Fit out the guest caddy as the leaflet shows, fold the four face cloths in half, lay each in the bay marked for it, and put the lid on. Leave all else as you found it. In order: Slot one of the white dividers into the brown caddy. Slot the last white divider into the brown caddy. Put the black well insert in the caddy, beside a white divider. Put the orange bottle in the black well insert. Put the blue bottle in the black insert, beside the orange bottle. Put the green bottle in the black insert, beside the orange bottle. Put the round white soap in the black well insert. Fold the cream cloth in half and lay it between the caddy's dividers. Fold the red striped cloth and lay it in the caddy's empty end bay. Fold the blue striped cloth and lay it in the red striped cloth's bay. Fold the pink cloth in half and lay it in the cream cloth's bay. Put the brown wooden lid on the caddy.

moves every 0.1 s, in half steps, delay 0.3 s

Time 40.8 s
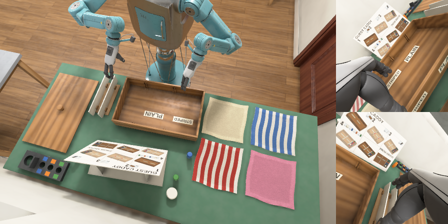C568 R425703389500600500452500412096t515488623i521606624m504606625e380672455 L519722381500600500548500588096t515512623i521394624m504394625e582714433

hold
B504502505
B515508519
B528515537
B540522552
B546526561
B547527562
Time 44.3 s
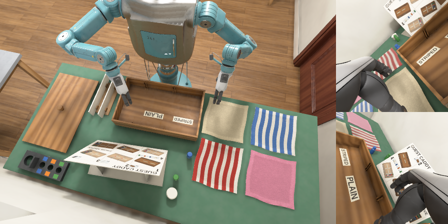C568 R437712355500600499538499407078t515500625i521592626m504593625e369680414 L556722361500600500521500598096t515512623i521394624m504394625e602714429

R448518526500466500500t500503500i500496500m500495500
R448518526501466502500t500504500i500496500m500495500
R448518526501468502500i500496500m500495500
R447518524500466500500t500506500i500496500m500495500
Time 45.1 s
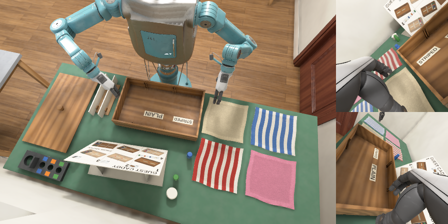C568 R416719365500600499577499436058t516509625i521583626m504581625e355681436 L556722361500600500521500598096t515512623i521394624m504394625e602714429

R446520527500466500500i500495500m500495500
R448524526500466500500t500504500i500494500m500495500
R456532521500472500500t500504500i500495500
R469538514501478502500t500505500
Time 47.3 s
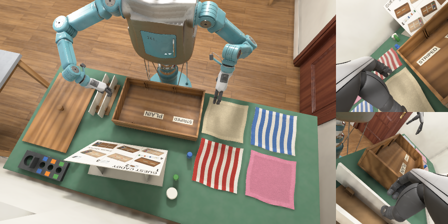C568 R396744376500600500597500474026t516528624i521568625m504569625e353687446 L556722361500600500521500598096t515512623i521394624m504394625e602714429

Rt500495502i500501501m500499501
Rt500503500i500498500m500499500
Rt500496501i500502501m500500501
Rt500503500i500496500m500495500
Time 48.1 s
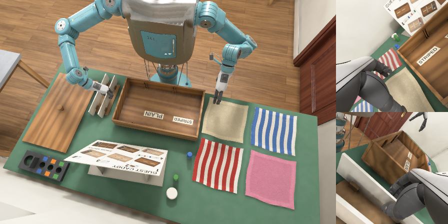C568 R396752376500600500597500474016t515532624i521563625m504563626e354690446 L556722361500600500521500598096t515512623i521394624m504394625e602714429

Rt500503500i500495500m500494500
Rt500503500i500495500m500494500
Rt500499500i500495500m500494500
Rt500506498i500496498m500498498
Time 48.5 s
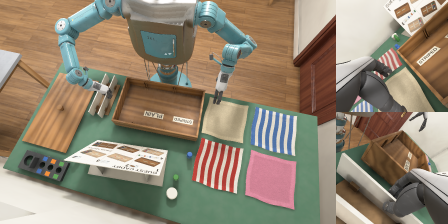C568 R396752376500600500597500474006t516536624i521557625m504557626e354690446 L556722361500600500521500598096t515512623i521394624m504394625e602714429

Rt502517493i499490495m500495496
Rt503528488i499485492m501493495
Rt503529487i499483492m501491495
hold
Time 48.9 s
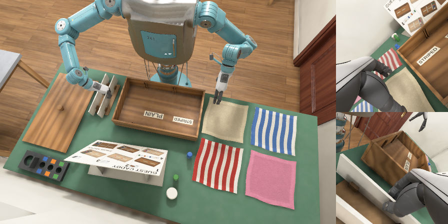C568 R397752376500600500597500474003t515536624i521553625m504554626e354690446 L556722361500600500521500598096t515512623i521394624m504394625e602714429

Rm500490495
Ri503482492
hold
hold
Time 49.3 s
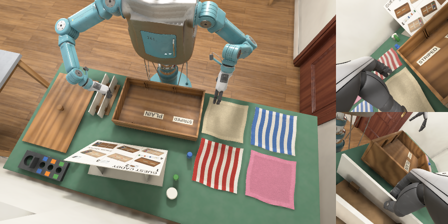C568 R396752376500600500597500474000t514538624i516553625m505554625e354690446 L556722361500600500521500598096t515512623i521394624m504394625e602714429

R500494500
R500490500
R500484500
R500482500
R500478500
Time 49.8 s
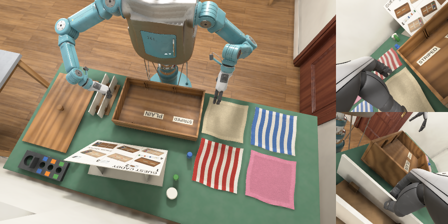C568 R396751376500600500597500474000t514538624i517553625m504554625e354690446 L556722361500600500521500598096t515512623i521394624m504394625e602714429

R500472500
R500456500
R500442500
R500432500
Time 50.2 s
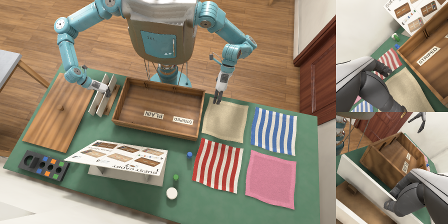C568 R396747376500600500597500474000t514538624i517553625m504554625e353689446 L556722361500600500521500598096t515512623i521394624m504394625e602714429

R502430499
R508434498e496474493
R519442493
R541460488
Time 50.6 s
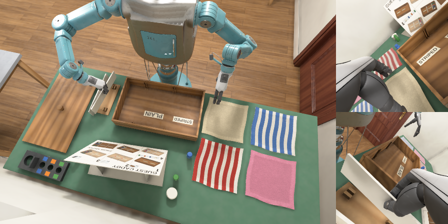C568 R396735376500600500597500474000t515539624i517554625m504553625e352685447 L556722361500600500521500598096t515512623i521394624m504394625e602714429

R563480482
R580494479t503526488i502481491m501492496
R588500477
R591500478500498500500
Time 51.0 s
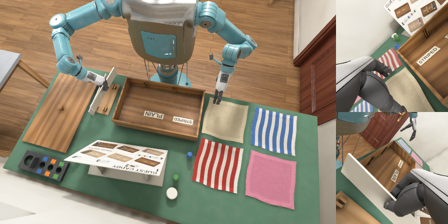C568 R402725374500600500597500474000t515539624i517554625m504553625e352681444 L556722361500600500521500598096t515512623i521394624m504394625e602714429

R592500475i498484492
R592500475500498500500e536506435
R592500475
R590498476i501482491m501490495
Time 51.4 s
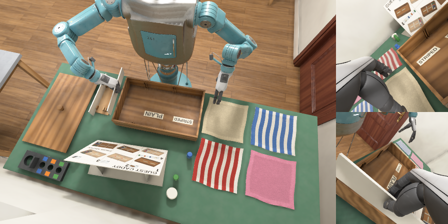C568 R420725370500600500597500475000t515538624i523553625m504554626e357684433 L556722361500600500521500598096t515512623i521394624m504394625e602714429

R590500476
R590500476499498498500i502480491
R592500475
R592498475
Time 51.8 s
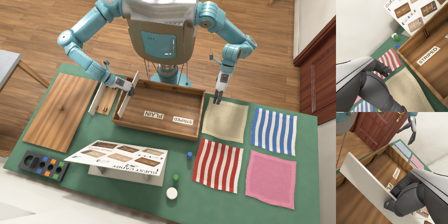C568 R439725365499600501597501476000t515539623i517554625m504553625e365686420 L556722361500600500521500598096t515512623i521394624m504394625e602714429

R590498476i500482491e564494447
R591500478
R591500478500498500500
R590500476
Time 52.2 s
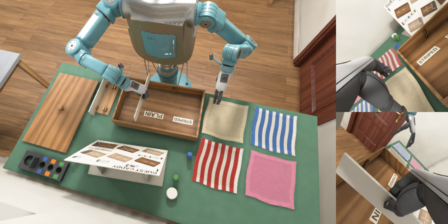C568 R458725360500600501597500477000t515539623i520553625m505554626e378688408 L556722361500600500521500598096t515512623i521394624m504394625e602714429

R589498474
R585500476497500499500
R577502481497498499500
R555508487
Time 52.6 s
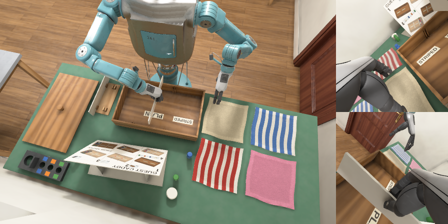C568 R477725355500600501597501477000t515539623i519554625m505554625e393687398 L556722361500600500521500598096t515512623i521394624m504394625e602714429

R530514492
R512516497
R504516500
R500514500
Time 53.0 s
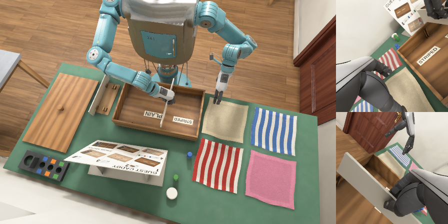C568 R491726351500600500598501478000t515539623i519554625m505554625e407686393 L556722361500600500521500598096t515512623i521394624m504394625e602714429

R500510500
hold
R500502500
hold
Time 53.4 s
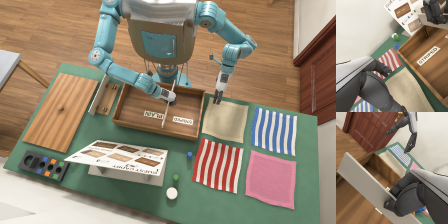C568 R492729351500600500598500478000t515539623i519554625m505554625e409688393 L556722361500600500521500598096t515512623i521394624m504394625e602714429

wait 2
R498500501499498498500
R498502501499498494500
R498502501498496492500
R498502501498496492500e487506505
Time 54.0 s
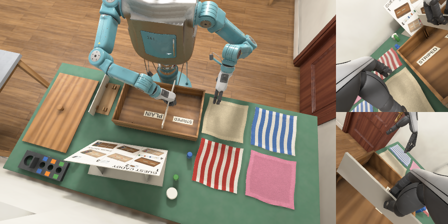C568 R492730351500600500598500478000t515539623i519554625m505554625e409689393 L556722361500600500521500598096t515512623i521394624m504394625e602714429

R497502499498496492500
R498502501499498491500
R500502500499498494500
hold
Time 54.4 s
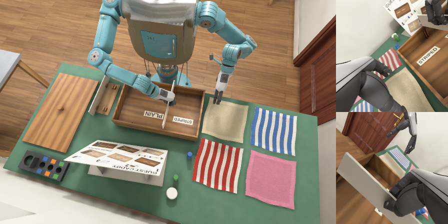C568 R492730351505600499598495481000t515539623i519554625m505554625e407690394 L556722361500600500521500598096t515512623i521394624m504394625e602714429

R500500500
hold
hold
R500502500
R500506500
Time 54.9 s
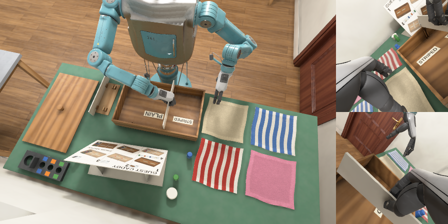C568 R492730351509600498598491482000t515539623i519554625m505554625e406692395 L556722361500600500521500598096t515512623i521394624m504394625e602714429

R498510501t503526488m500490494
R498512501
R500512500
R500512500
R500510500
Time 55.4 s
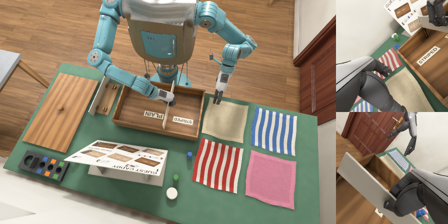C568 R492732351509600498598491482000t515539623i519554625m505554625e406692395 L556722361500600500521500598096t515512623i521394624m504394625e602714429

R500510500
R500512500
R500512500
R500510500
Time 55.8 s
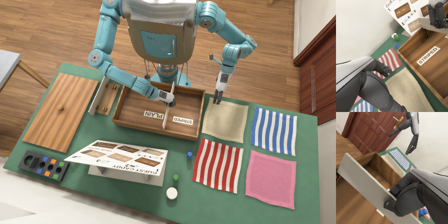C568 R492734351509600498598491482000t515539623i519554625m505554625e406694395 L556722361500600500521500598096t515512623i521394624m504394625e602714429

R500510500
R501512502
R501512502
R500512500
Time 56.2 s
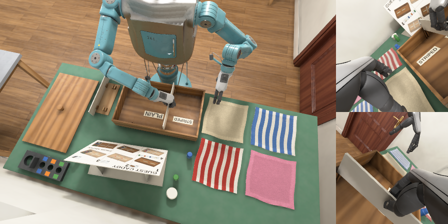C568 R492737351509600498598491482000t515539623i519554625m505554625e406695396 L556722361500600500521500598096t515512623i521394624m504394625e602714429

R499512498
R499512498
R499514498
R501514497
